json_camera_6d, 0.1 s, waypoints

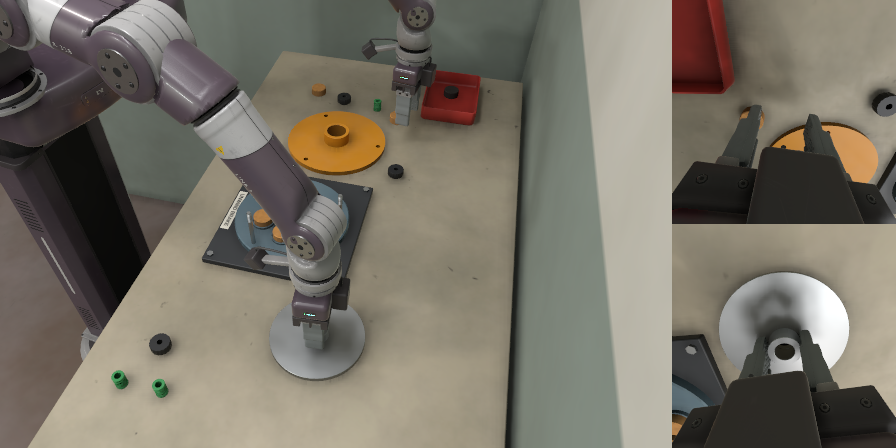R -28 158 830, -1 69 73, -15 72 -68, 36. L 150 -237 1155, 1 69 72, -40 66 -63, 50. Base. Camera 737, 0 -69 -73
{"right": {"position": [-0.028, 0.158, 0.830], "rotation": [0.988, 0.118, -0.101, -0.155, 0.717, -0.679], "gripper": 0.036}, "left": {"position": [0.150, -0.237, 1.155], "rotation": [0.915, 0.288, -0.282, -0.403, 0.664, -0.630], "gripper": 0.050}, "base": [0.000, 0.000, 0.000]}

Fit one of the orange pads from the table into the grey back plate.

{"right": {"position": [-0.028, 0.159, 0.830], "rotation": [0.986, 0.126, -0.111, -0.168, 0.714, -0.679], "gripper": 0.000}, "left": {"position": [0.143, -0.260, 1.179], "rotation": [0.915, 0.289, -0.281, -0.403, 0.664, -0.630], "gripper": 0.050}, "base": [0.000, 0.000, 0.000]}
